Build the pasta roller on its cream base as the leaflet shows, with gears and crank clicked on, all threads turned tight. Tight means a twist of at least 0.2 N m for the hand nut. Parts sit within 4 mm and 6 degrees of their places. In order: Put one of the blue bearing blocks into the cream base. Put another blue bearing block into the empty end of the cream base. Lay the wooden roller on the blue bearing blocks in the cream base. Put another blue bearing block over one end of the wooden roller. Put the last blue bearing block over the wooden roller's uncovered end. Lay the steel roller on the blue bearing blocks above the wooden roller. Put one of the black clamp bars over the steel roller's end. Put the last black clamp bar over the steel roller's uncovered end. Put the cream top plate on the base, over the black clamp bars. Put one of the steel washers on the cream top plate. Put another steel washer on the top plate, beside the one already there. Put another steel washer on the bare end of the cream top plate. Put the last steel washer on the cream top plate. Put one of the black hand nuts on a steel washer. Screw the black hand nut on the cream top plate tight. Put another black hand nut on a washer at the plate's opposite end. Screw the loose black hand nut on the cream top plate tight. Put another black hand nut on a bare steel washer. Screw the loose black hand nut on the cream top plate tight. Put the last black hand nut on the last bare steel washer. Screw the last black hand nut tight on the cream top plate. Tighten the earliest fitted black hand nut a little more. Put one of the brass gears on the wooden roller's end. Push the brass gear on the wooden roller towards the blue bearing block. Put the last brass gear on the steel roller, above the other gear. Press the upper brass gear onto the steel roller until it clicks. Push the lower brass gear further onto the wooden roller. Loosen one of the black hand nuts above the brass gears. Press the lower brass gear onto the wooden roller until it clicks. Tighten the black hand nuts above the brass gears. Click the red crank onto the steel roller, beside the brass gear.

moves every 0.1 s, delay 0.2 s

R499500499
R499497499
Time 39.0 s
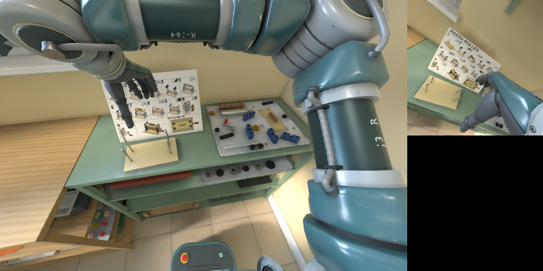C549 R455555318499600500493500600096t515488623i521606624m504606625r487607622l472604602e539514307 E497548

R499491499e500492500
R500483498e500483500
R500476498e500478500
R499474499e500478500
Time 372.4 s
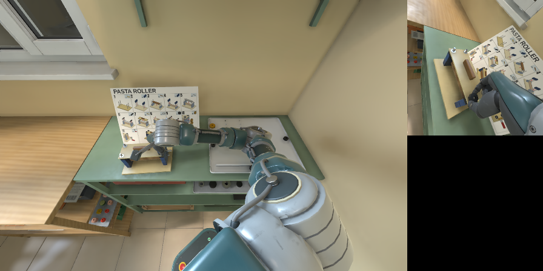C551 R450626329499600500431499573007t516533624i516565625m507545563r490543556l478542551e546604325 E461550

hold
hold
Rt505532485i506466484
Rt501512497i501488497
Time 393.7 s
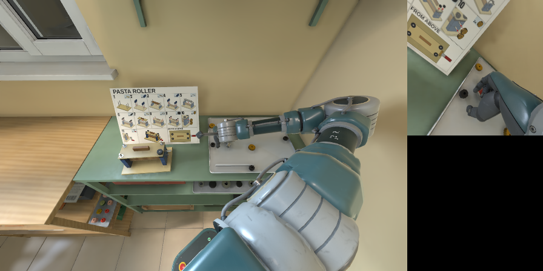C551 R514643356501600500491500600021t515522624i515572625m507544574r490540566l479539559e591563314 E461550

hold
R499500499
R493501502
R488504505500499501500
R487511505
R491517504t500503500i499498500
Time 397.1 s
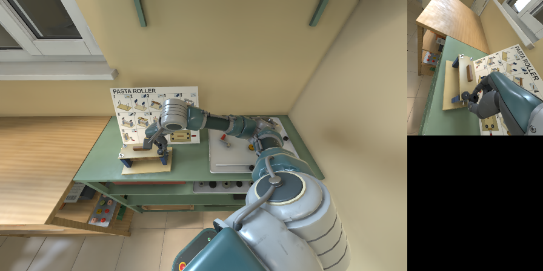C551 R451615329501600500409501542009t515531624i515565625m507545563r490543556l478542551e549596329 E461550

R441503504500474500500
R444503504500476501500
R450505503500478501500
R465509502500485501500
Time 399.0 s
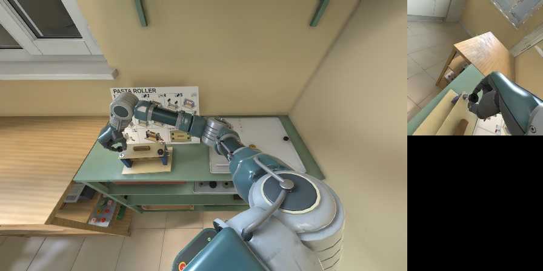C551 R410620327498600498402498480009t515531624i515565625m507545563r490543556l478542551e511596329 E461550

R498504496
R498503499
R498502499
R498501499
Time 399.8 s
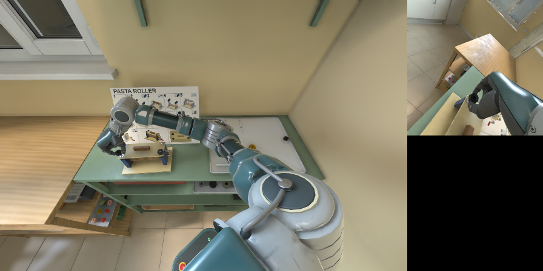C551 R409622324496600497402496480009t515531624i515565625m507545563r490543556l478542551e512599327 E461550

R500500498
hold
hold
hold
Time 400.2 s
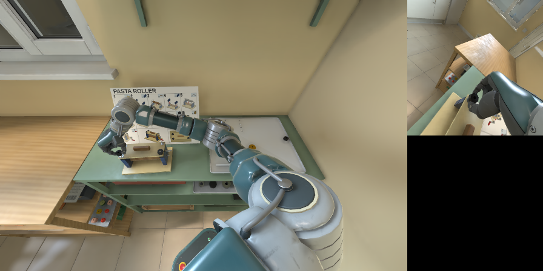C551 R409623324496600497402496480009t515531624i515565625m507545563r490543556l478542551e512599327 E461550

R500502499
R500504499
R500506499
R500507499
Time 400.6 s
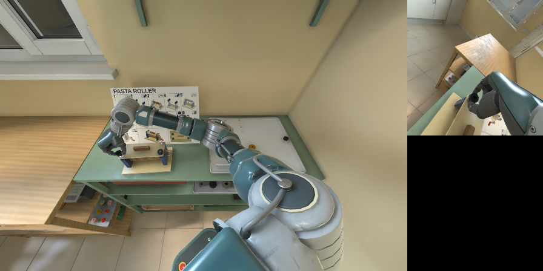C551 R409623324496600497402496480009t516531624i515565625m507545563r490543556l478542551e512599327 E461550

hold
R501502498
hold
hold
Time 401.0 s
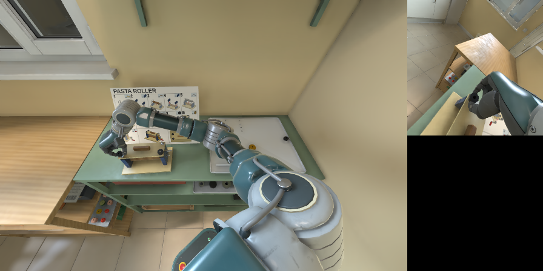C551 R409625324496600497402496480009t515531624i515565625m507545563r490543556l478542551e512600327 E461550

R499499499502500498500t501511497i502486496
R497498499503504496500
R497499499502522497500e495504496
R498499499502542499500
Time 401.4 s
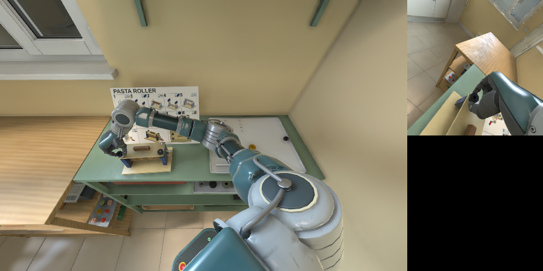C551 R408625324498600499402498481009t515531624i515565625m507545563r490543556l478542551e512599327 E461550

R499499499501553501500
R499498499501556501500
R499498499501557501500
R499498499502555501500t501510497i502490497
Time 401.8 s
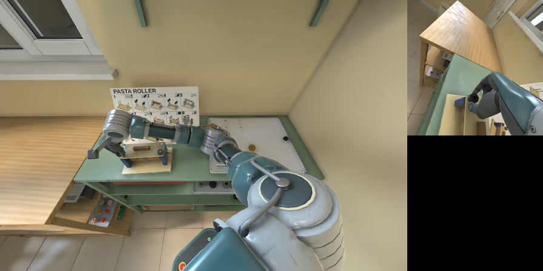C551 R408625325500600499409500541009t515530624i515565625m507545563r490543556l478542551e509603324 E461550

R499498499502537500500t500504499i501496499
R500499499501512499500t500499500i500501500e491496499
R501500499500482499500t500499500
R501501499499457499500t500499500i500502500
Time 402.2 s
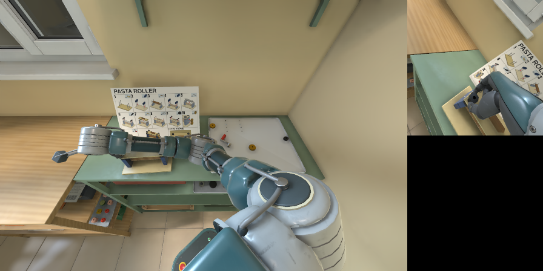C551 R408625325499600500451500587010t515529624i515565625m507545563r490543556l478542551e498607317 E461550

R501502499499445499500t500498500i500502500
R501500499499443499500t500497500i500504500
R500499498499444500500t500497500i500502500m500500501
R499499498499445500500t500497500m500499505r500499502l500499501
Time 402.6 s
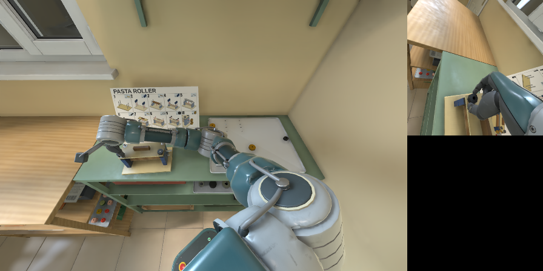C551 R408625325501600500410501543014t515527624i515568625m507545563r490543556l478542551e507604323 E461550

R500499499499445500500t500497500i500501500m500498507r500498506l501497503
R500499500498445500500m499498507r500498504l501498506
R499498500498444500500m499500506r500499507l500499504
R499498499498444500500t500501500m500501505r500499506l500499506
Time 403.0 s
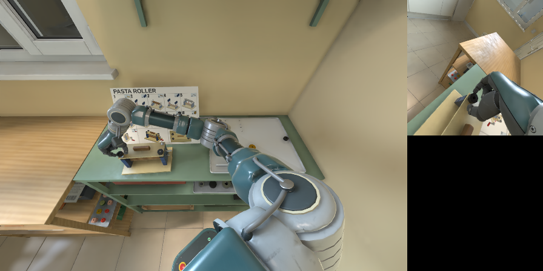C551 R408625325501600501406501465018t515524624i515570625m507543568r490542559l478540553e509597328 E461550

R499498499499444500500t501507500i500494500m500501503
R500498500499444500500i500492500
R500497500499460500500t500504499i500496499r500500499l501500500
R501498499500483500500t500507498i501492498m500500497r500500497l501501498
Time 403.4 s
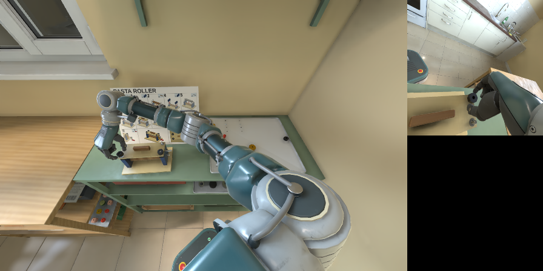C551 R408625325500600500463500407014t515527624i515568625m506544574r490540566l478539559e493588325 E461550

R502500499501512500500t501510497i502490497
R502501498502538500500t501510498m500500497r500500497l501500497
R502501498501553501500t502511497i501490497m500500497r500500497l501500497e551527516
R502501498501557501500m500500497
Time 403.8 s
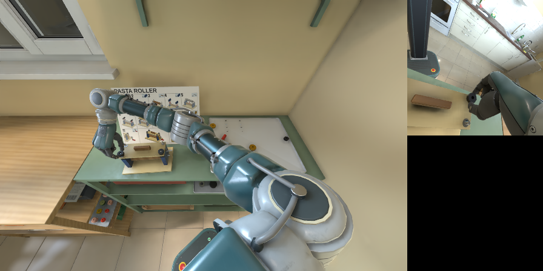C551 R408625325500600500472500404010t514530623i516565625m506544571r490540563l479540558e486584323 E461550

R501502497500557501500t504512497i501489497m500500497r500500497l500500498
R500502496500556501500t505511497i502488497m500500497l500500498e532526497
R499501496501556501500m500500497r500501497l500500498e520525492
R499501497501555501500e510520491
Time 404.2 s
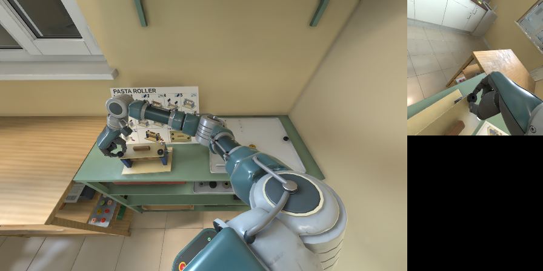C551 R408625325500600500411500455009t513531623i515565625m506544568r490540560l479539555e505594328 E461550

R499501497501555502500m500500497r500501498l500501498
R499500496501557502500
R498500497501558501500e476510485
R498500497501558501500t505512497i501489497m500501499r499501499l500501499
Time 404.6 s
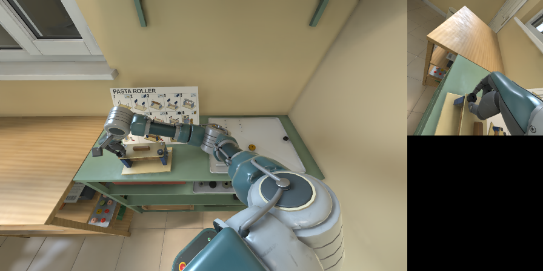C551 R408625325500600500406500533009t514530623i516565625m507544564r490541557l479540552e510602325 E461550

R498499498502545501500e470503485
R498499498502523501500
hold
hold
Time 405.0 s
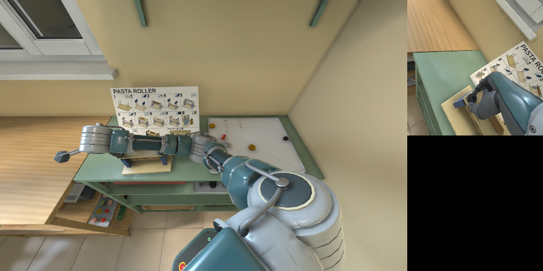C551 R408625325500600500449501586010t515530623i515564625m507545563r490542556l478541551e499605318 E461550

R498499498500500501500
R498499498t502507499i501495499
R499499499t499500500i500499500
R499499499500490501500t500499500i500501500
R499500498500471500500t500499500i500502500
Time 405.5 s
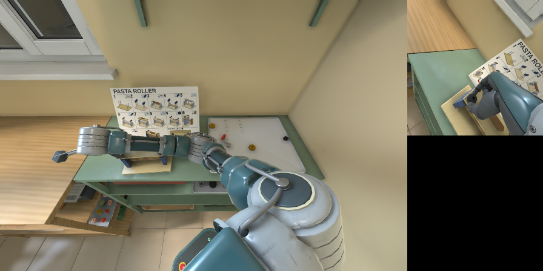C551 R408625325500600500451500587010t515529624i515564625m507545563r490542556l478541551e498605318 E461550

R501501498500457500500t501499500i500502500
R501500499499452500500t500498500i500502500
R501500499499451500500
R500499499499451500500t500497500m500499503r500500502l500499501
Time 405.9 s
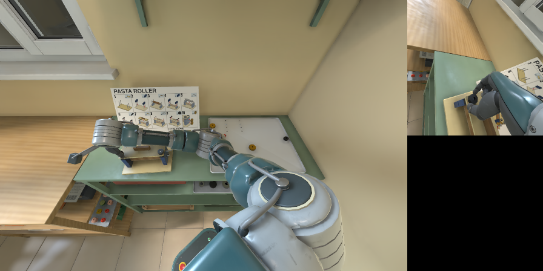C551 R408625325500600500418500557014t515527624i515567625m507545563r490542556l478541551e505604322 E461550

R500499499499451500500i500502500m500499507l501497503
R500499499499451500500m500499507r500499506l501498505
R500499499499451500500t500499500m500500503r500499504
R499498499499452500500i500501500m500500502r500500502l500500503
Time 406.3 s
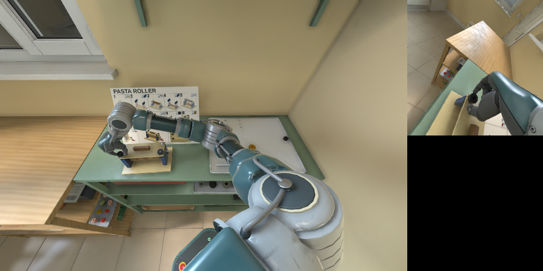C551 R408625325500600500401500488017t515524624i515569625m507544567r490542558l478539553e511599327 E461550

R499498500500452501500t500499500m500500502r500500502
R500498500500451500500l500500502
R500499499500451500500t500505500i500496500m500500504r500499504l501500503
R500498499500451500500t500510500i500490500
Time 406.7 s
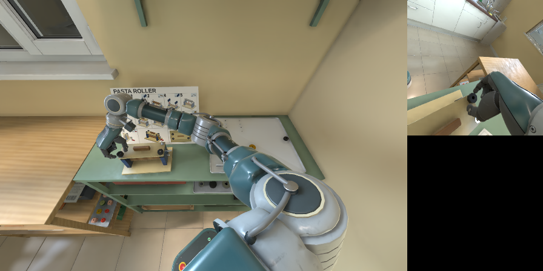C551 R408625325499600500432500426018t515523624i515571625m507543571r490541563l478539557e502593327 E461550

R500498500500462500500t500503500i500498500
R500498499500481499500t501505499i501495499m500500499r500500499l500501499
R501500499500507500500t501509497i502490497m500500497r500500497l501500497
R502501498501534500500l501500497
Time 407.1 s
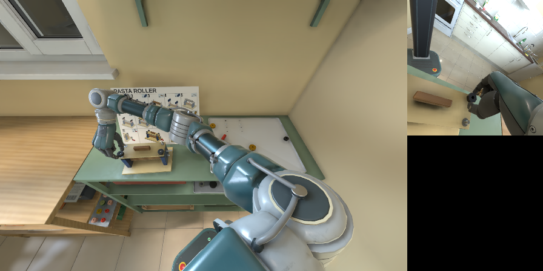C551 R408625325499600500487500401011t515529624i515567625m507543574r490540566l479539560e485583323 E461550

R502501498501551500500t501507498i501493498m500500497r500500497l501500497e549526516
R502502498501557501500t502508498i501492498m500500497r500500497
R501502498500557501500t503509498i501491498m500500497l500500498
R500501497500555501500i501490497m500500497r500500497l500500498e535520501
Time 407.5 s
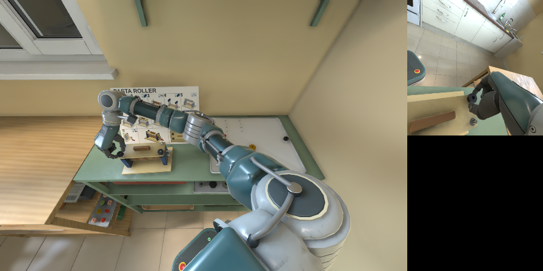C551 R408624325500600501440501420009t514531623i516566625m507544570r490540562l479539556e495589326 E461550

R499501498501553501500t503511497i501488497m500500497l500500498
R499501498501552501500m500500497r500501497l500501498
R499501498501553501500m500500497l500501498e504516492
R499501498501555501500t503512497r500501498
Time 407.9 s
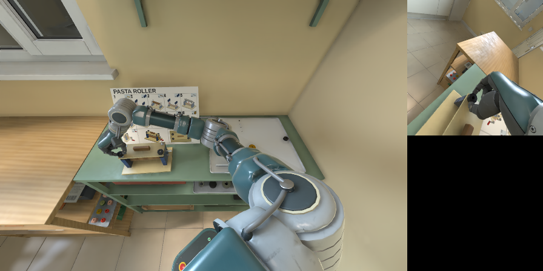C551 R408625325500600500401500487008t514531623i515565625m507544566r490540559l479539553e510597328 E461550

R499500499501556502500m500501498r500501498l500501499
R499500499501557502500
R499499499501553501500t502509498i501492498
R499499499501533500500t500503499i500498499m500499501r500500501
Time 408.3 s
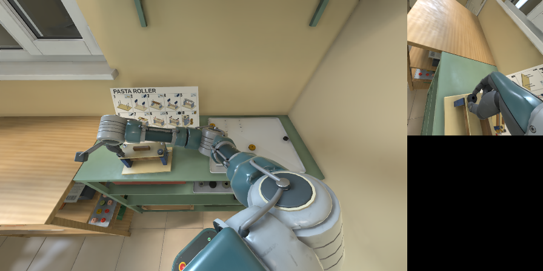C551 R408625325499600499421500562009t515530624i515564625m507544563r490541557l478541552e507603324 E461550

R499499499501507500500t500500499i500501500l500499500
R500500499501477500500t501499500i500502500
R500501499500455499500t501499500i500502500
R501501499500445499500t500499500i500503500e533487521
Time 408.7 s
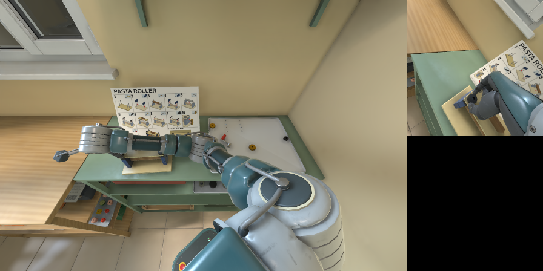C551 R408625325500600499445500583011t513528624i515565625m507543564r490541557l478540552e499606318 E461550

R500500498499443500500t500498500i500503500
R500499498499444500500t500497500i500502500m500500501r500499501l501500501
R499498498499445501500m500500505r500499504l501499502
R499498499499446501500t500497501i500501501m500500506l501499505e492481508
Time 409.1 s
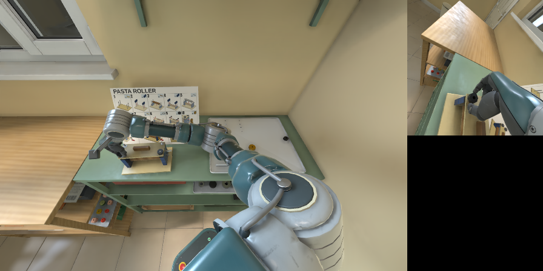C551 R408625325501600500402501519015t514526624i515569625m507543564r490541557l478540552e510601326 E461550

R500498500499448500500m499500506
R500498500499447500500t501499500m499500505r500500502
R499498499499444500500t501502500i500498500m500500504r500500505l500500504
R499498500499443500500t501506500i500494500
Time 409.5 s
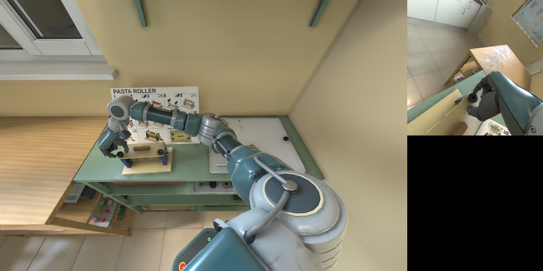C551 R408625325500600501417501445019t514523625i515571626m506543571r490540561l479539556e507593329 E461550

R499498500499445500500t500505500i500494500
R500498499500462500500t500505500i500494500
Rt500504500i500499499
R502500499501515500500t500504500
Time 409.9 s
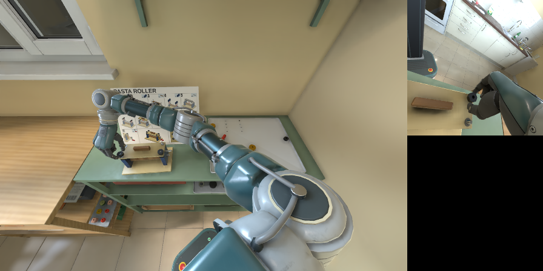C551 R408625325499600499482499402012t515528624i515567626m507543574r490540566l479539560e488584324 E461550

R502501499501541500500t500503499i501492498
R502502498500554500500t501508497i502486497m500500497r500500497l500500498e552526516
R501501497500557501500t502512496i503481495l501500497
R500501498501556501500i502483495m500500497
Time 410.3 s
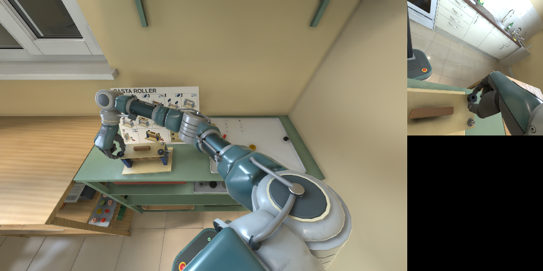C551 R408625325500600500452500412009t515530624i515566625m507543574r490540566l479539560e492586325 E461550

R500501498501554501500m500500497r500500497l501501497e532519500
R500501498500553501500m500500497
R500501498500553501500m500500497r500500497l500500498
R500501498501553501500t503513496m500500497r500500497l500500498
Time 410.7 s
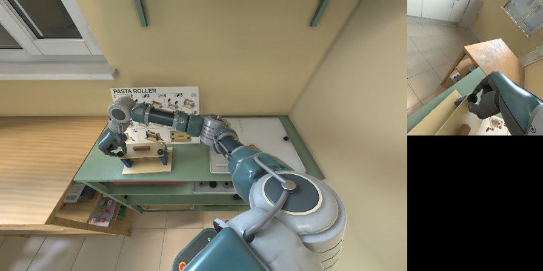C551 R408625325500600500404500474009t514530624i515564625m507543570r491540562l479539556e509595329 E461550

R500500498501555501500
R500500498501557501500i502485496m500500497r499501497l500501498
R499499499501558501500
R499498498502547501500
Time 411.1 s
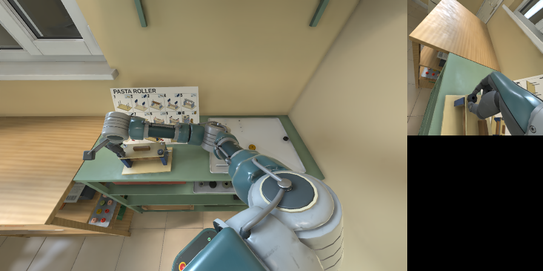C551 R408625325499600499413500550008t515530624i515564625m507543566r491540559l479540554e510600326 E461550

R499499498502525500500m500501498r500501499l500501499
hold
hold
R500499499t502511497i502489497r500501499
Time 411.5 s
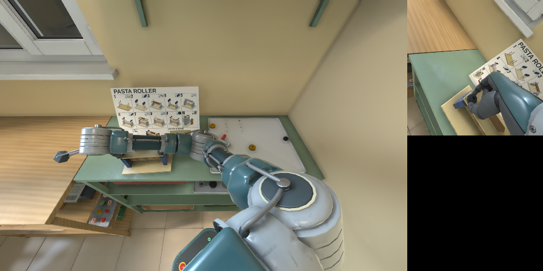C551 R408625325499600500451500587009t515529624i515563626m507544564r490542557l478541552e499604320 E461550

R500499499500497499500t501504499i501496499
R500499499500478499500t500499500i500501500r500499500
R500500498499456499500r500499501
R501501498499445499500t499498500i499502500
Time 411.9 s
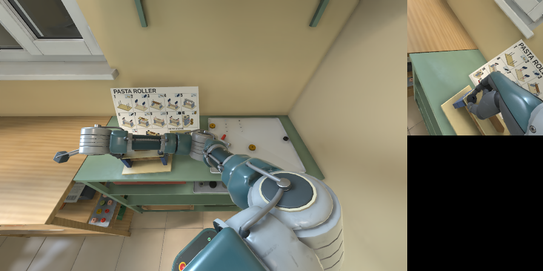C551 R408625325500600500446500584010t515529624i515564626m507544563r490542556l478541552e499604320 E461550

R501501498499444500500t499498500i500502500
R500500498498445500500t499495500i500505500m500499502r500500501l500499501e517483515
R500499499498447500500t500496500i501505499m500499506r500498503l501498503e505479514
R500499500499448500500m499498507r500499506l501498506
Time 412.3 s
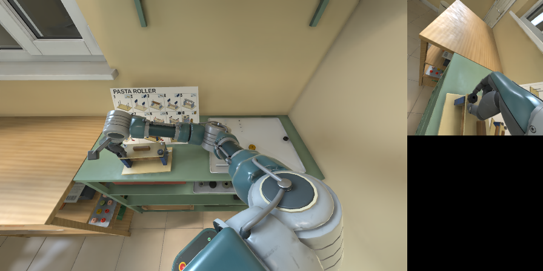C551 R408626325501600500402501522015t515526624i515568626m507544563r490541557l478541552e510600326 E461550

R500499499499448500500i500501499m499500506
R500498499498447500500m499501505r500500503
R499498500499445500500i499501500m500501504r500500504l500500503
R499498500499444500500t500506500i500496500r500500503
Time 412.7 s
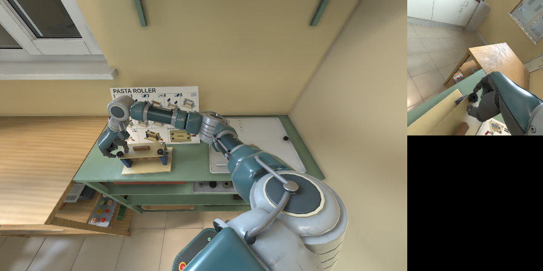C551 R408625325501600500415501448019t515523624i515572625m506543571r490540563l479539557e508592330 E461550

R500498499499444500500t500510500i500490500
R500498499499458500500i500489500
R501499499500480500500t500503500i500497500
R502500499501509500500t500499500
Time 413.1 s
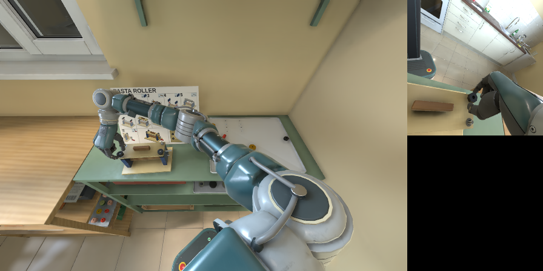C551 R408625325500600499478499402011t515530624i515567625m506543574r490540566l479539560e489584325 E461550

R502501499502536500500t500505498i501493498m500500499r500500499l500500499
R502502499501552500500t501511497i502488497m500500497r500500497l501500497e549522517
R501501498501557500500t501513496i502485496
R500501498501556500500t502512497m500500497r500500497l501501497
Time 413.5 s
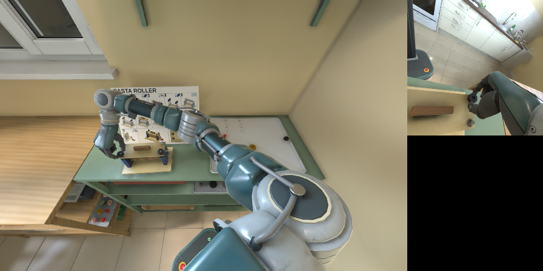C551 R409625325500600500455500411009t514531624i515566625m506544573r490540566l479539559e491585326 E461550

R500501498501554501500m500500497r500500497l501500497e534519502
R500501498501553501500m500500497r500500497
R500501498501553501500m500500497r500500497l500500498
R499501498502553501500m500500497r500500497l500500498
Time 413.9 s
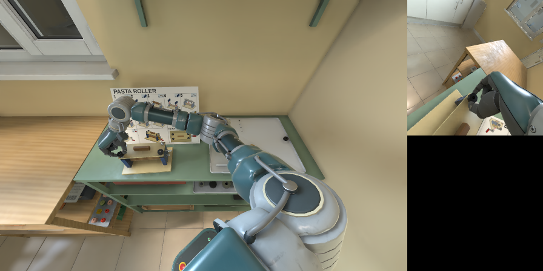C551 R408625325501600500404501470008t514531624i515566625m506544569r490540561l479539555e509593330 E461550

R499501499502554501500
R499500499502556501500m500500497r500501498l500501498
R499500499502557501500
R499499500501550501500t501508498i501491498
